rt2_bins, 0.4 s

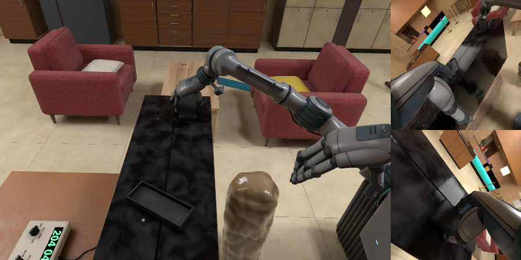R 709 -370 19, 4 -21 -98, 98 21 -1, 54, tips 15 12 123, 22 80 123, 4 81 123, -12 79 119, -28 73 108. L 367 67 210, 0 0 -100, -97 24 0, 93, tips 15 10 122, 21 -103 119, 4 -105 123, -13 -106 119, -28 -102 98. Camera 544 406 550, 13 -77 -62, -98 -18 2

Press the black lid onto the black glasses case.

0 122 154 158 126 126 141 149 128 125 130 128 129 129 128 128 128 128 128 128 128 128 128 128 128 128 128 128 128 0 128 128 128 128 128 128 128 128 128 128 128 128 128 128 128
